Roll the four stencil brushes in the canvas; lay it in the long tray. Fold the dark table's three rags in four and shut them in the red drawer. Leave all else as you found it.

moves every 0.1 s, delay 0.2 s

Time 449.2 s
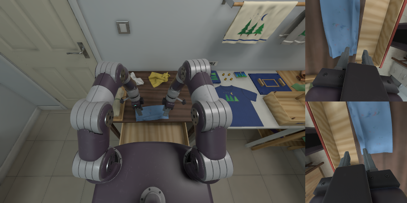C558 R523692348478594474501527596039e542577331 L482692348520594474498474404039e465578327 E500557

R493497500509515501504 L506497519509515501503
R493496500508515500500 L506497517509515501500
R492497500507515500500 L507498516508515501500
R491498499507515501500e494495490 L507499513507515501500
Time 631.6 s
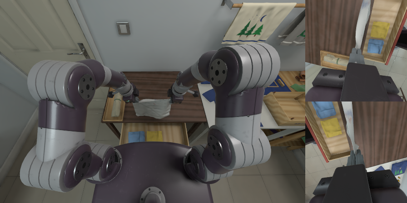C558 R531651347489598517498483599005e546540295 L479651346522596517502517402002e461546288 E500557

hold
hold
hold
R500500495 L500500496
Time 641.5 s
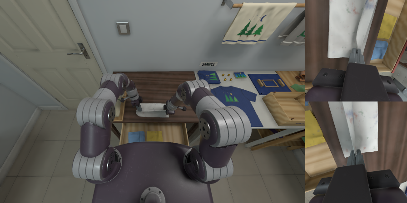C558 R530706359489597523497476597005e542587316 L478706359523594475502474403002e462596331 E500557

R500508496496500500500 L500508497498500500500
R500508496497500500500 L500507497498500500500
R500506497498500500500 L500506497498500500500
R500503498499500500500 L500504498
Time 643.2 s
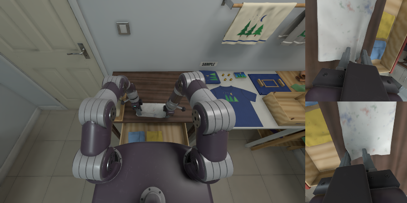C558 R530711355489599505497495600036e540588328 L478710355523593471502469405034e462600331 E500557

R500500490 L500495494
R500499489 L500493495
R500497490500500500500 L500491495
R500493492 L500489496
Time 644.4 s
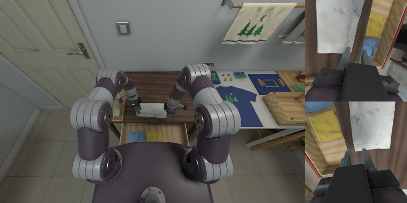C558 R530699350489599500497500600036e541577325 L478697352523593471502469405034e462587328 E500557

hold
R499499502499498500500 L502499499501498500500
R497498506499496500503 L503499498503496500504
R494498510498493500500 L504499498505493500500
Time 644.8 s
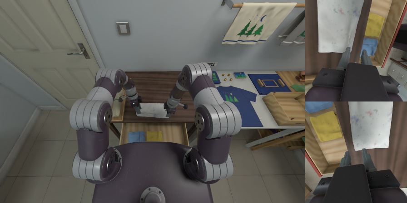C558 R530698350489599499497500600036e541576325 L478696352523593470502469405034e462586327 E500557

R491497513498491500505 L505499498506491500507
R490497515498489500500 L507499499507489500500
R490496517497488500503 L508499498508488500510
R490496517497488500500 L507499498508487500500
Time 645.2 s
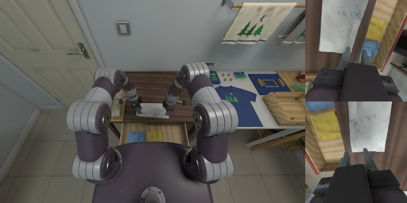C558 R527698354490599496488503599041e540578327 L480696351525594478511475404034e462584325 E500557

R490497516498488500500 L507499498508487500500
R490498515499488500500 L507499498507487500500
R491498514499487500500 L507499498506487500500
R491498512500487500500 L507499498505487499500
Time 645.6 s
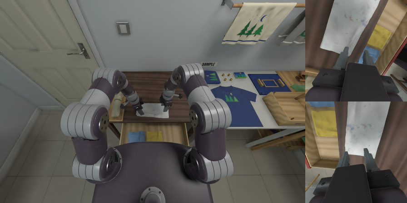C558 R523697361491599490471507595044e537581330 L483696351527596494529486405044e464580321 E500557

R492499509502486501500 L508499498504487499500
R492500507503486501500 L508499498503486499500
R493500507503486500500 L509500498503486499500
R493500508503486500500 L509500498503486499500
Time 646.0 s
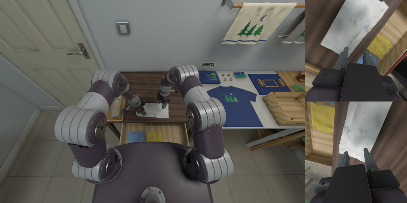C558 R519697367493599488453508588044e534585331 L486696351527596507546493412044e466578316 E500557

R493501507503486500500 L508499498503486499500
R493500507503486500500 L508499497503486499500
R493501507503486500500 L508500497503486500500
R492500508503486500500e494503504 L509500498503486500500
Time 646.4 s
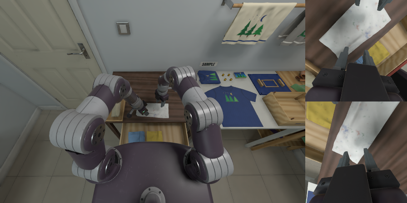C558 R515697370495599490436504576044e532587332 L490696350526595516564496423044e469579311 E500557

R492500507503486500500e494502505 L508500498504486499500
R493501506503486500500 L508500499504486499500
R493503505503486500500 L508501499503486499500
R493503505503486500500 L508502500503486499500
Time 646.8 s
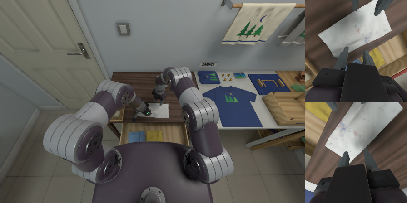C558 R513698373497600493423502564044e529589333 L493697350522595524577499436044e471581305 E500557

R493506503502486500500 L507505501503485499500
R493506503502486500500 L507506502503486499500
R493507503503486500500 L507507502503486499500e508510497
R493507503503485500500e497505501 L508507502503486498500e510510499
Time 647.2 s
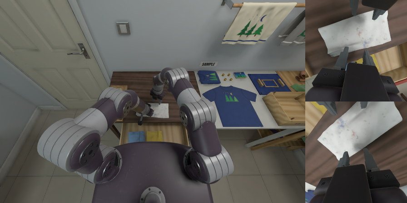C558 R509699376498600496410500544044e527591333 L496698351516593534590501456044e474583300 E500557

R492507502502485499500e493508501 L508506503504486498500e512509501
R492507501502486499500e495506502 L507507502504485499500e512509502
R493508501503486499500 L507507502503486499500e514508503
R493506503503487500500 L507506502503487499500e514506506
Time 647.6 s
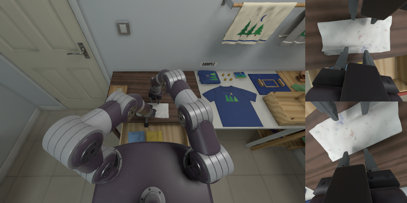C558 R506702377499600499403499524044e524593334 L499701352510591540597501475044e478587299 E500557

R494507502502488500500 L506506501503488499500
R495504502502490500500 L505504501502490499500
R496503500501493500500 L503503500502493499500
hold
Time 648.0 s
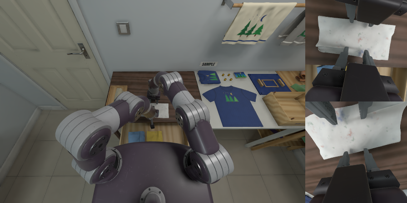C558 R503706378500600502400500505044e522597334 L501705353502589545600501495044e484590301 E500557

L500500499
L501499500500500500500
hold
hold
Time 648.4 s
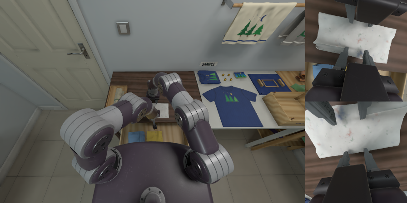C558 R502707378500600503400500498044e521598334 L502705354500588547600500501044e486592301 E500557

R501501496 L500498498
R502503492 L500498497
R503505488 L500498496
R504506486499501500500 L500498495
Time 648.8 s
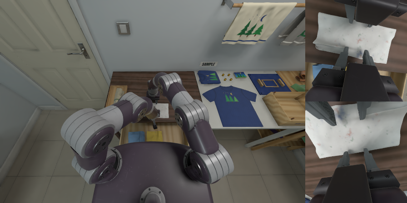C558 R502707378500600503400500499044e521597333 L502705354499588547600500501044e486592301 E500557

R504508487 L500498496
R503507490499501500500 L500499497
R502506492
R501504496
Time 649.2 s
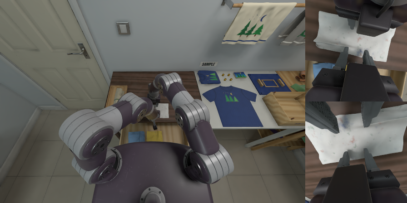C558 R504710373500600502400500500044e521597333 L502705352499588547600500501044e486591300 E500557

hold
hold
hold
hold
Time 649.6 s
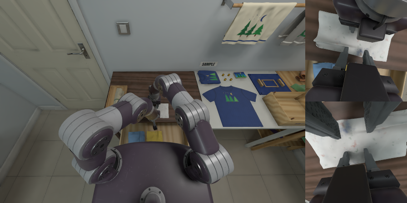C558 R504712371500600501400500500044e521598333 L502705352499588547600500501044e486591300 E500557

R500500499
hold
R500500499
R500500499
R500501499
hold
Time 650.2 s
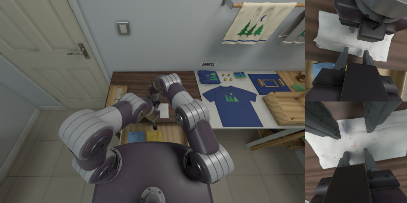C558 R504713371500600501400500500044e521598333 L502705352499588547600500501044e486591300 E500557

R500500499
R500500499
R500501499
R500501500
R500501501500499500500
R500500502
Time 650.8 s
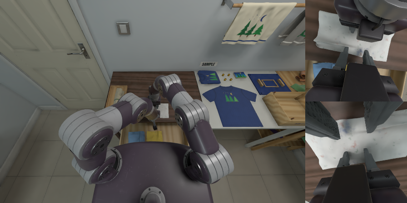C558 R504713371500600501400500500044e521599333 L502705352499588547600500501044e486591300 E500557

R500500503500499500500
R500500503500498500500
R500500503
R500500503501499500500
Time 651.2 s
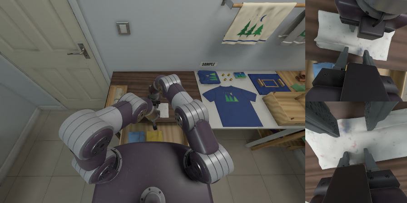C558 R504713373500600501400500499044e521600334 L502705352499588547600500501044e486591300 E500557

R500500503501499500500
R500500502500498500500
R500500502500498500500
R500500502
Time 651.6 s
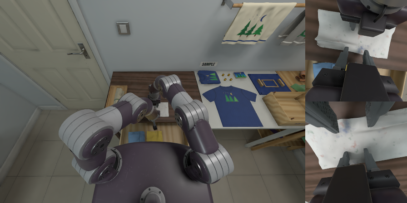C558 R504713374500600501400500496044e522600334 L502705352499588547600500501044e486591300 E500557

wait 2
R500500500
hold
L497499499
L493500500e496499503
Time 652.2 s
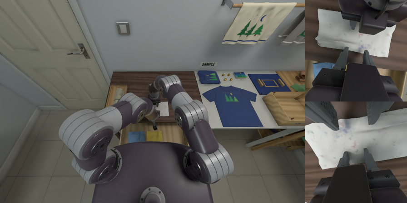C558 R504713375500600501400500495044e522601334 L502705352499588547600500501044e486591300 E500557

L486501501500500500488e493500504
L478502502e488501504
L472503502500499500489e484501503
L470503502e483502504
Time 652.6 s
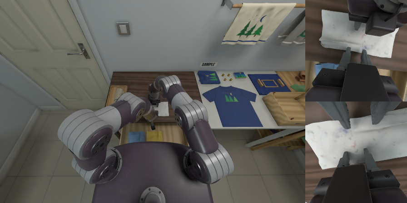C558 R504714375500600501400500495044e522602334 L498706352500588547600500501032e484591301 E500557

L471504503501499500492e484502505
L474505502e486503506
L480506501500500501497e489504505
L485506501e492504506
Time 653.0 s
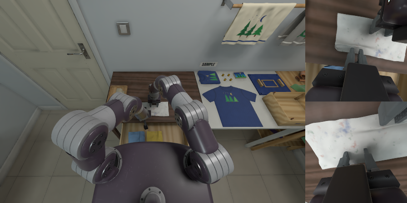C558 R504714375500600501400500495044e522602334 L488707353500588547600500502013e477592302 E500557

L490505501e495504506
L494504500e497503505
L497502499
hold
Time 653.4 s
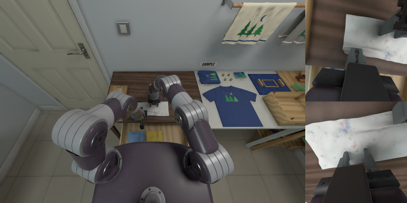C558 R504713375500600501400500495044e522601334 L481710354499589547600500502010e474593304 E500557

hold
hold
L500501500
L500504502
L500505502
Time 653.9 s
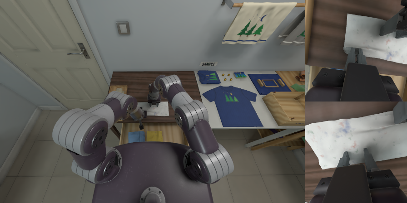C558 R504713375500600501400500495044e522601334 L480710354499588547600500502010e473593305 E500557

L500503501
L500501499500500500497
hold
hold
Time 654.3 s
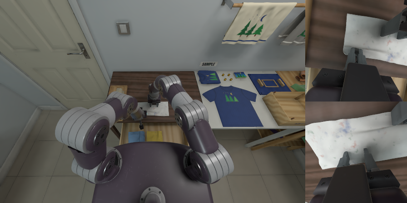C558 R504713375500600501400500495044e522601334 L480712355499588547600500502010e473595305 E500557

L500501499500500500505
hold
hold
hold
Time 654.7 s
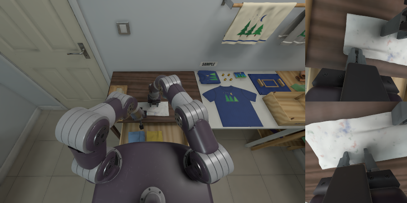C558 R504713375500600501400500495044e522601334 L480712355499588547600500502009e473595306 E500557

hold
R500500500
R500500501500499500500
R500499501
R500499502500499500500
R499500502
R499500502501499500500
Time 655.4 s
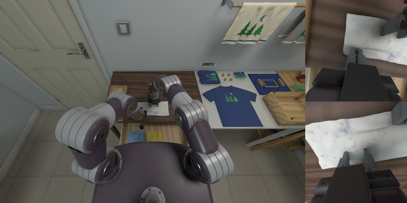C558 R504713375500600501400500494044e522601334 L480712355499588547600500502010e473595306 E500557

R499499502
R500500502500499500500
R500500502500498500500
R500499502
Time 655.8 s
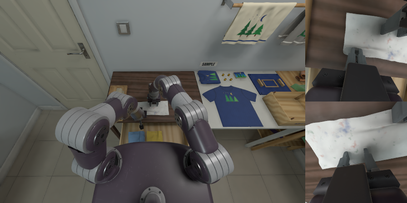C558 R504713376500600502400500493044e522602334 L480712355499588547600500502010e473595306 E500557

R500500502
R500500502501499500500
R499499501
hold
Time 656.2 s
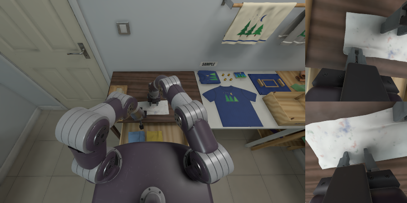C558 R504713378500600501400500491044e522603335 L480712355499588547600500502010e473595306 E500557

R500500500500500500500
hold
hold
R500498500 L500498499
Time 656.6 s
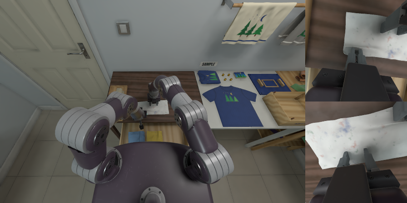C558 R503713378500600502400500490044e522603335 L480712355499588547600500502010e473595306 E500557

R500496500 L501496498500500499504
R500493501e500498499 L504492498500499499500e503493502
R499491501 L507490498500499500512
R498492501500501500500 L514490499501499500500
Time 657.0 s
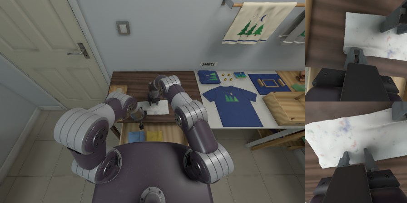C558 R503712378500600502400500490044e522602334 L480711354499588547600500502014e473594305 E500557

R497494502 L521492500501499500513
R497495504 L527493502500498500500
R497497504500501500500 L529496502499498500507
R497499503 L527498503
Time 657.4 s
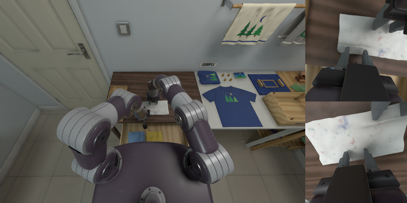C558 R502710379500600502400500491044e522602334 L487708355498588547600500504039e478592306 E500557

R498500503 L523499502500499499500
R498501502501500500500 L518502502
R499502501 L514504502500499500500
R499503501501500500500 L510505503500499500500
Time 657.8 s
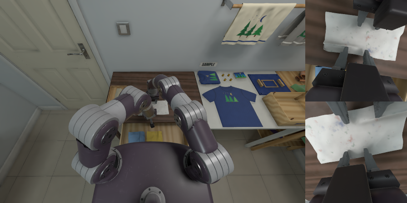C558 R501710381500600502400500492044e521604334 L497708356497588547600500506046e486591308 E500557

R500502501 L509505502
R500501501501500500500 L507503502
R500501500 L504501501
L502500500
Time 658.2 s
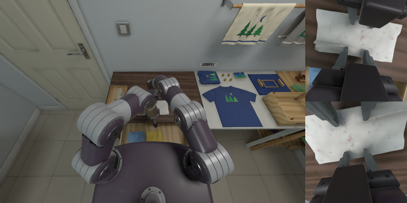C558 R501712381500600503400500492044e521605334 L502710358497588547600500507046e490593310 E500557

L501500499
hold
hold
L500499500
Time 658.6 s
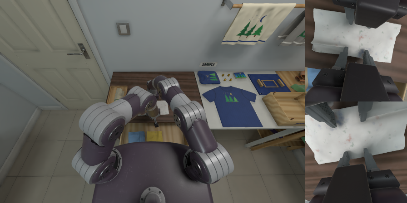C558 R501712382500600503400500492044e521606334 L502711358497588547600500507046e491594310 E500557

R500501499 L499502501
R500503500 L498505502
R500504500 L499505502
R500503500 L500503501
L500502500
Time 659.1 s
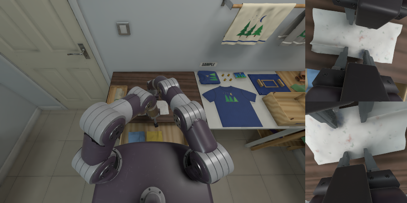C558 R501713382500600503400500492044e521606334 L502712359497588547600500507046e491596311 E500557

R500501500 L499502499500499500500
R500502500
R500503500500500500494 L500502499500500500490
R500503500 L500502499500500500490
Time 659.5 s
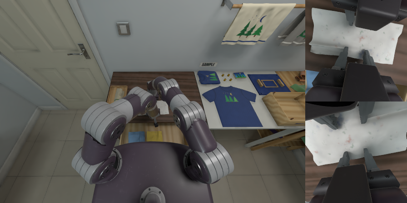C558 R501714382500600503400500492044e521608335 L502712360497588547600500507046e491596312 E500557

L500502499500500500504
R501502499 L499503499
R501502499500500500494 L499503499500500500490
L499502499500500500490
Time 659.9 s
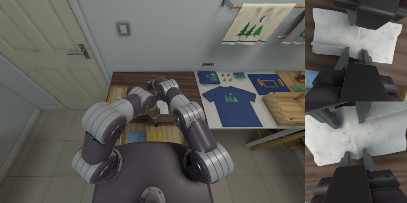C558 R500714383500600503400500492039e521609335 L502712360496588547600500508040e491596312 E500557

R500502499 L499502499499500500490
L499502499499501500504
hold
hold
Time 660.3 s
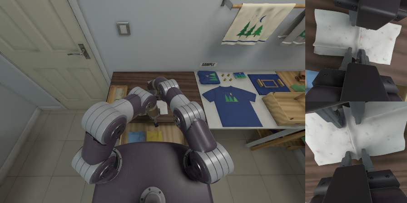C558 R501714383500600503400500492033e521609335 L502712360496588547600500508025e491596312 E500557

R500501499501500500494 L500502498500500500492
hold
R500502499 L499502499500500500491
hold
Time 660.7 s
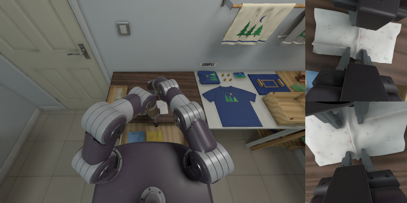C558 R500714383500600503400500492027e521608335 L502712360496588547600500508034e491596312 E500557

R500502499500500500494 L499503499499500499497
L499502498499500500497
R500502499500500500494 L499502498500500500491
L500503499
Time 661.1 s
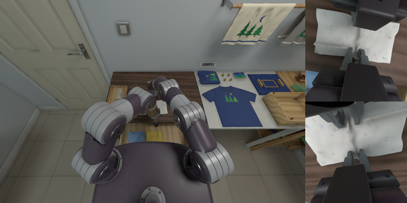C558 R500714383499600504400500492021e521608335 L502712360497588547600500508022e491596312 E500557

R501502499500500500494 L500503499500500500496
hold
R501502499500500499496 L499502498499500500494
L499502498499500500494
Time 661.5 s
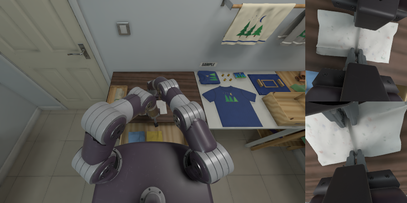C558 R500714383499600503400500492010e521608335 L502712360497588548600500508012e491597312 E500557

hold
L499503498
hold
L499503498500500500490
hold
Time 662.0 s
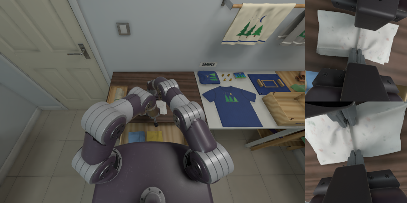C558 R500714383500600503400500492005e521609335 L502712360497588547600499508005e491596312 E500557

hold
L500502498
hold
L500503498
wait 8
L500502498
hold
L500503498
hold
hold
hold
hold
hold
hold
L499502498
hold
L500503498
hold
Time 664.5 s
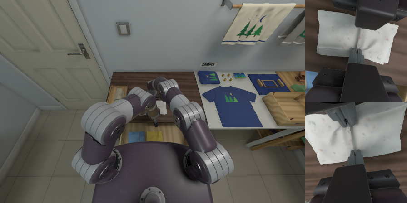C558 R500714383500600503400500492005e521609335 L502712360497588548600499508004e491597312 E500557

hold
hold
hold
hold
hold
hold
hold
hold
hold
L500502498
hold
L500503498
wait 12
R501502499500500500497
hold
hold
